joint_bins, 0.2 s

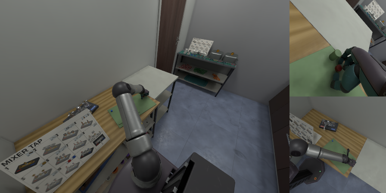R joints 27 67 -33 69 20 17 24, 510 -516 4, 0 -2 -100, 27 -96 2, 16, tips 17 26 106, 17 69 108, 7 44 74, -10 41 66, -21 39 60. Torso joints 685. Base. Camera -5 88 756, 46 -56 -68, -77 -64 0

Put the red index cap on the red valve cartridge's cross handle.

128 128 128 128 128 128 128 23 128 132 128 128 124 129 128 128 128 128 128 128 128 128 128 128 128 128 128
